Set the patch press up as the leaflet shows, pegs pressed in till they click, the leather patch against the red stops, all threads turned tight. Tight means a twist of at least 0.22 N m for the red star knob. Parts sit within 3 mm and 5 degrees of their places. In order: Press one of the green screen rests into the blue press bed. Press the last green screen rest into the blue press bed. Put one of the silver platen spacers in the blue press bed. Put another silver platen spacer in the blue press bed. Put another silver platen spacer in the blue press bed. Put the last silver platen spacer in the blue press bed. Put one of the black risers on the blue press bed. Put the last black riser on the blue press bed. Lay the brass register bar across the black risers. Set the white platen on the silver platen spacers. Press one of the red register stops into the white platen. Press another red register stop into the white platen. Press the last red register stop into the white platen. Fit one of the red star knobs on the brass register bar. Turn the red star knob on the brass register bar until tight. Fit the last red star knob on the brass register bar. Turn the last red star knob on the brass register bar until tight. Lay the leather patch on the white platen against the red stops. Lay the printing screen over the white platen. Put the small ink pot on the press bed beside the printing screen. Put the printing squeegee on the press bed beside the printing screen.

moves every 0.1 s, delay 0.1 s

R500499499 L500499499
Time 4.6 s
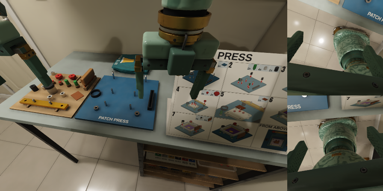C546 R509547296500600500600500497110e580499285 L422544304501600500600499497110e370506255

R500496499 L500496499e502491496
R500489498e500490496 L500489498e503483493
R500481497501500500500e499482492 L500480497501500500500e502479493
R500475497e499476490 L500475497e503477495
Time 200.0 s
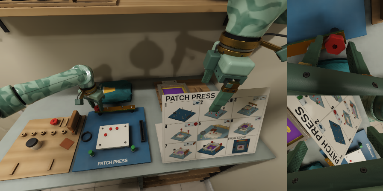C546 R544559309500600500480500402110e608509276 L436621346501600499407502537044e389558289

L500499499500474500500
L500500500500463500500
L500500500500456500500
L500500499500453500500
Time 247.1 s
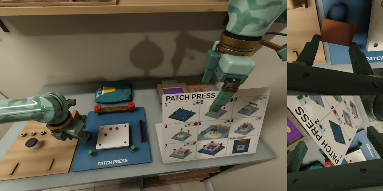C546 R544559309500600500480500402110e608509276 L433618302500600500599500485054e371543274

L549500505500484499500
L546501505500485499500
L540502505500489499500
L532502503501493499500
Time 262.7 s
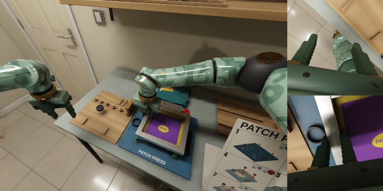C546 R500616328501600500591499459019e563537303 L414601319500600500600500510063e366537265

R496501501499500499500
R496502501
R498503501
R499503500
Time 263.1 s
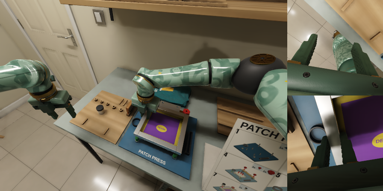C546 R498617329501600499591499459019e561538304 L414601319500600500600500510063e366537265

R500503499
R500504499
R500504499
R501504499
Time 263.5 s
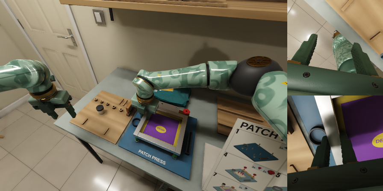C546 R498619329501600499591499459019e560540304 L414601319500600500600500510063e366537265

R501504499
R501504500
R500504500
R500504500
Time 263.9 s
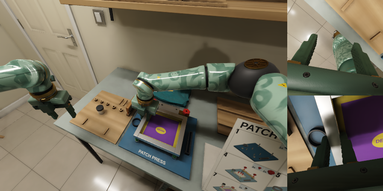C546 R498622329501600499591499459019e560541304 L414601319500600500600500510063e366537265

R501503499
R501501499
hold
hold
hold
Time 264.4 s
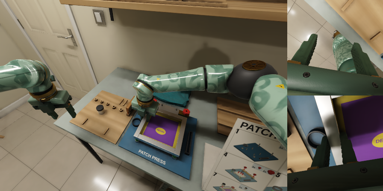C546 R498623329501600499591499459019e560542304 L414601319500600500600500510063e366537265

hold
R500498499
R499498499
R499499499
R500500499
R500500499
R500500499
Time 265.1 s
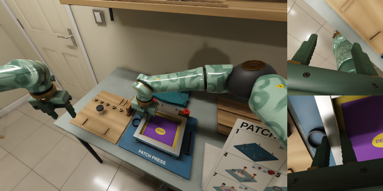C546 R497623329501600499591499459019e560542304 L414601319500600500600500510063e366537265

hold
hold
R500499500
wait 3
R500500499500500500510
R500500499500500500508
hold
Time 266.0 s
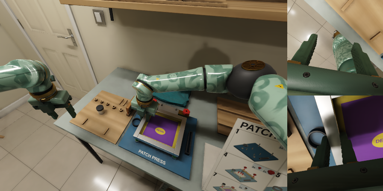C546 R497623329501600500591499459029e560542304 L414601319500600500600500510063e366537265

hold
L500500500500500500487
R501491499 L505503506
R501479499 L512507515
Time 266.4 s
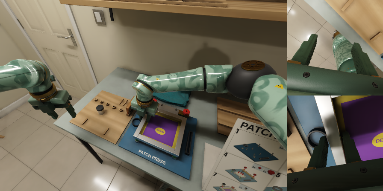C546 R497623329501600499591499459027e560541304 L414601319500600500600500510051e366537266

R507469496 L519511524
R516463490 L523514532
R524460486 L527517536
R528459484 L528518538501499500500
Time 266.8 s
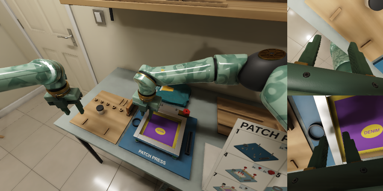C546 R502609326501600500591499459027e568530302 L423607331500600499600500510050e376539280

R530461483 L527518536
R531462482 L524516532
R532463482 L518514524501500499500
R533464481 L512512516
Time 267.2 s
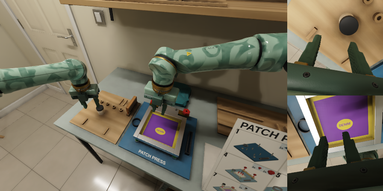C546 R515592319500600500591500459027e583519296 L434614345500600499599500511050e389544291

R534466481 L506507509
R535466481
R535467481500500500500
R536468481
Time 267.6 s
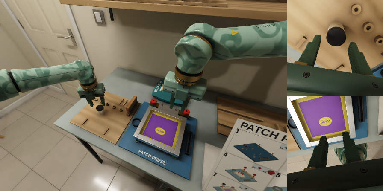C546 R529577311500600500591500459027e598511285 L436617349501600500599499511050e391545293

R538469481
R538470481
R539472481
R540473480
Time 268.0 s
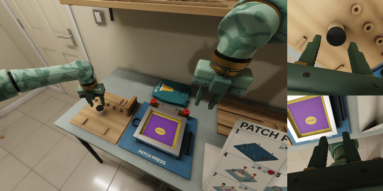C546 R545564303500600500591500459027e612508270 L436617349501600500599499511050e391545293

R541479479
R542486477
R540495477
R536503480
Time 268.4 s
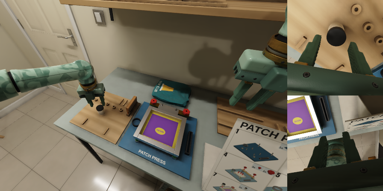C546 R563556294500600500591501459027e624512253 L436617349501600500599499511050e391545293

R529507484 L500500500
R521506488
R512504493
R505501497
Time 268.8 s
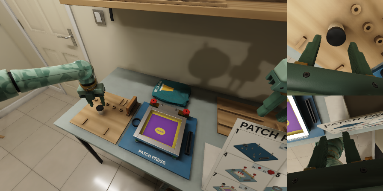C546 R574558288500600500591500459027e629519244 L436617349501600500599499511050e391545293

hold
hold
L501509500
L502518500
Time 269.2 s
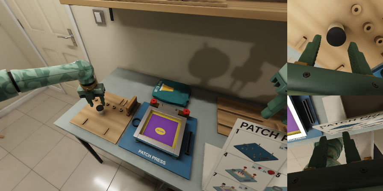C546 R574558288500600500591500459027e629520244 L436617349501600500599499511050e392546293

L502520500
L501516500
L500511500
L500506500
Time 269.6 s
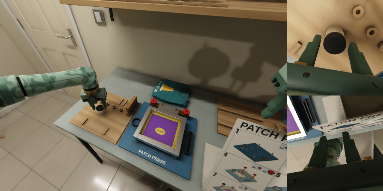C546 R574559288500600500591500459027e629519244 L437626349501600500599499511050e393550294

L500503499
hold
hold
L500499500500500500486
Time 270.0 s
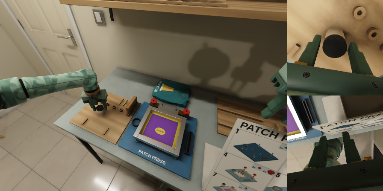C546 R574559288500600500591500459027e629519244 L437627349501600500599499511050e393550294

hold
hold
hold
L500497500
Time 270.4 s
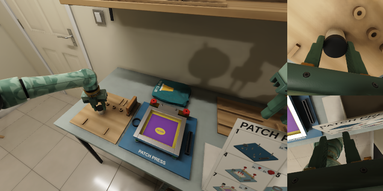C546 R574559288500600500591500459027e629520244 L437627349501600500599499511039e393550294

L500486500500500500496
L502474499
L513468494500499500500
L525468490500497500500
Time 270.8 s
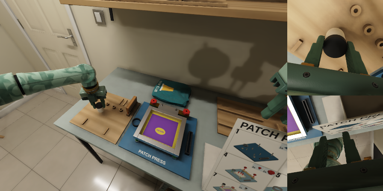C546 R574558288500600500591500459027e630519244 L439618348501600500599499511039e393546294

L532478488500491500500
L534489488499485500500e516486510
L538495487499482500500
L542496485500481500500
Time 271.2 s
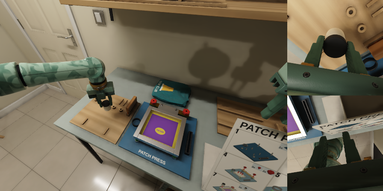C546 R574559288500600500591500459027e629520244 L454612343500600500595500531039e399540298

L545499482500481500500
L547500482500481500500
L544501484500481500500
L538502486500481500500
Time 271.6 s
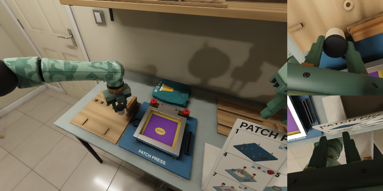C546 R574559288500600500591499459027e629520244 L473612335499600499583501556039e411537303

L534504487500485499500
L530506488500490499500
L523510491500495500500
L515513495
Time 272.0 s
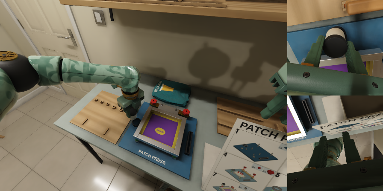C546 R574559288500600500591500459027e629520244 L486615330499600499572501569039e421537306

L506509497
L501503499500500499500
hold
hold
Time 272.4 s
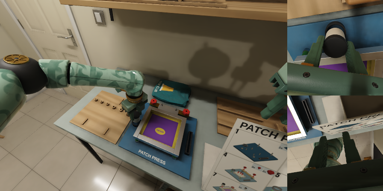C546 R574559288500600500591500459027e629520244 L487617330500600499572501569039e423539306

hold
L500501499
L500504499501500500500
L500505499
L501505499
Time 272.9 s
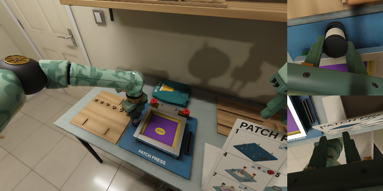C546 R574559288500600500591500459027e629520244 L487619330500600499572500569039e423540306

L501505499
L500505499
L500505499
L500505499
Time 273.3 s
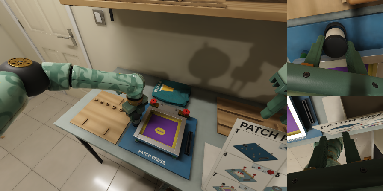C546 R574559288500600500591500459027e629520244 L488621329500600499572500569039e423542306

L500505500
L500505500
L500505500
L500505499
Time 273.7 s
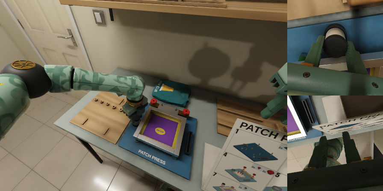C546 R574559288500600500591500459027e629520244 L488624330500600499572500569039e424543306

L500504499
L499503500
L499502500
hold
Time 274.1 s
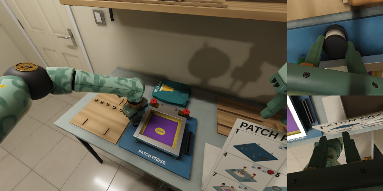C546 R574559288500600500591500459027e629520244 L487626330500600499572500569039e424544306

hold
L500500499500500500510
hold
L500500500
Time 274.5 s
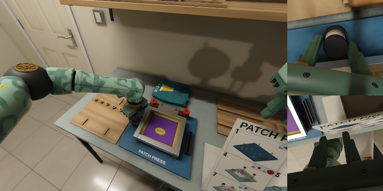C546 R574559288500600500591500459027e629520244 L487626329500600499572500569049e424544306

hold
L500494500
L500481499
L499470502
L497467508501503500500
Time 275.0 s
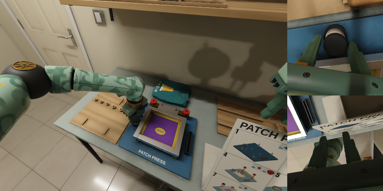C546 R574559288500600500591500459027e629520244 L487621330500600500572500569049e423540306

L496473511501507500500
L497485509501512500500
L499495505501516500500
L499500503501519499500
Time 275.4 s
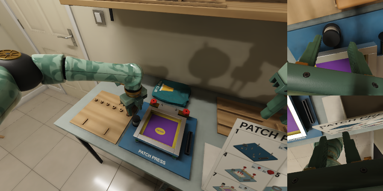C546 R574559288500600500591500459027e629520244 L486611333501600501581499559049e421537306

L499499503501519499540
L499499503501519499540
L499499504502519499540
L499499504502519499522
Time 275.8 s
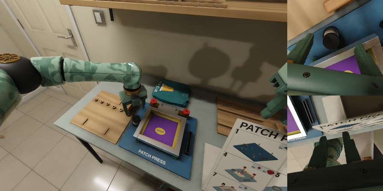C546 R574559288500600500591500459027e629520244 L486611335503600502594496533099e419539305

L499500504501518500500
L499500504501518500500
L499499504501519499500
L498499505502519499500
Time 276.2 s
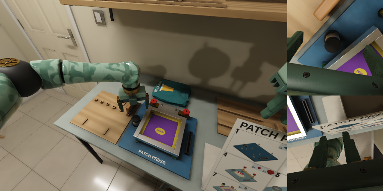C546 R574559288500600500591500459027e629520244 L486611337505600504600495505110e418542305

L498499505502518499500
L499499505501518499500
L499499505501519499500
L499500504501519499500
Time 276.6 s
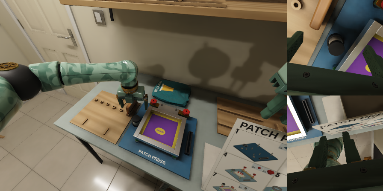C546 R574559288500600500591500459027e629520244 L485611339508600504597493477110e417544304

L498500504502518499500
L498499505502518499500
L498499506501519500500
L498500505501519500500
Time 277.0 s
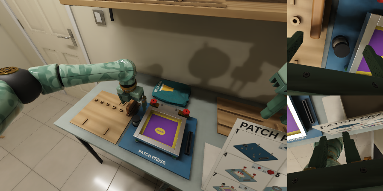C546 R574559288500600500591500459027e629520244 L485611342511599504587493450110e416547304

L499500505502519499500
L498500505502518499500
L498500505501518499500
L498499505501519499500
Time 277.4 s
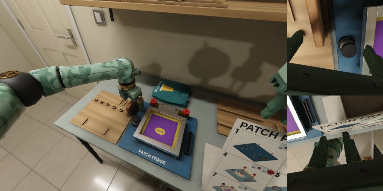C546 R574559288500600500591500459027e629520244 L484611344513599503569493428110e416549304

L499499505502519499500
L499500504502519499500
L498500504501519499500
L498500504501518500500
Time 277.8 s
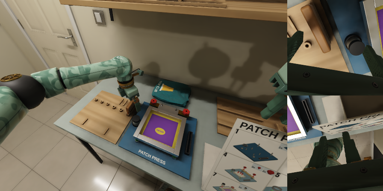C546 R574559288500600500591500459027e629520244 L483611346515599501545494411110e416552303

L499500504501518500500
L499500503501519499500
L499500503502519499500
L499499504502519499500
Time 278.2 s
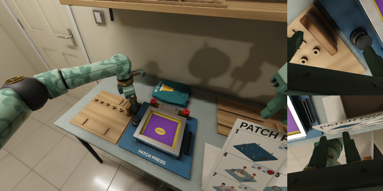C546 R574559288500600500591500459027e629520244 L483611348516599498518495402110e417553303

L499499503501519499500
L498500503501518499500
L498500503502518499500
L498500503502519499500
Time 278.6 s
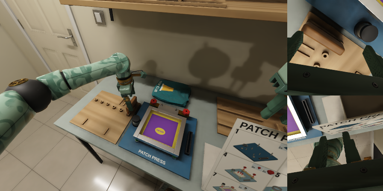C546 R574559288500600500591500459027e629520244 L482611350517598496490497401110e419555303

L499500502501519499500
L500500502501518500500
L499501504501514500500
L496504509501508500500
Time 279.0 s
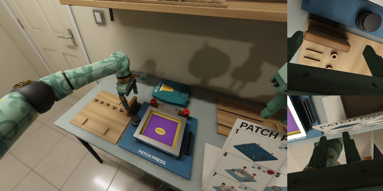C546 R574559288500600500591500459027e629520244 L482611351517598493463500407110e421556304

L496505510
L498503506
L499500501
hold
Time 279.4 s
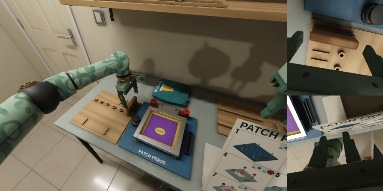C546 R574559288500600500591500459027e629520244 L481613354517598493459500409110e423557304

hold
L500508499500500500500
L500516499
L500518499500501500500
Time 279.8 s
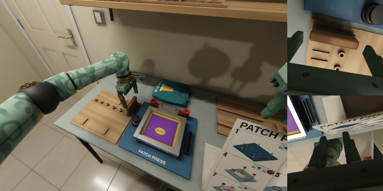C546 R574559288500600500591500459027e629520244 L481615354517598493459500409110e423559303

L500515499
L500510499
L500506500
hold
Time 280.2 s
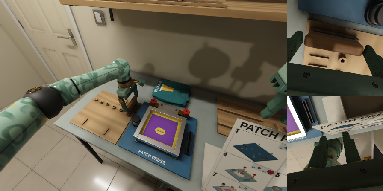C546 R574559288500600500591500459027e629520244 L481621354517598493458500409110e425561303

hold
L500500499500500500483
hold
hold
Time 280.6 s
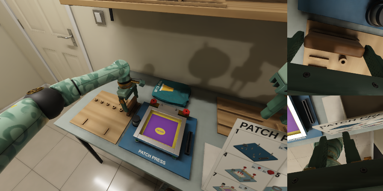C546 R574559288500600500591500459027e629520244 L481621354517598493458500409099e425561303

hold
L500498500
L500488500500500500490
L500476500
L501466499
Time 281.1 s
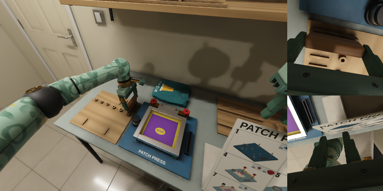C546 R574559288500600500591500459027e629520244 L481617354517598493458500409099e424559303

L504461497
L516466488
L530476478
L539487471
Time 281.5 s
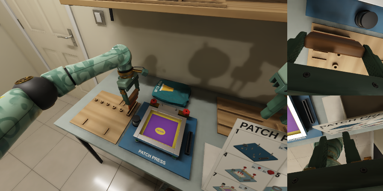C546 R574559288500600500591500459027e630520244 L488603349516598493458500409099e424552305

L542495469
L542499468
L542500468e521496502
L542500468
